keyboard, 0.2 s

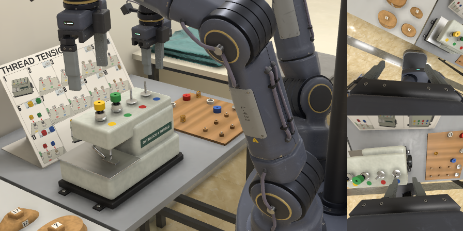R -70 545 1429, 0 100 0, 59 0 81, 40. L -166 378 982, 0 100 0, 28 0 96, 110. Base. Camera 808, -1 43 90, 100 3 0

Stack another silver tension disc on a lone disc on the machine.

R> d31 f11 w32
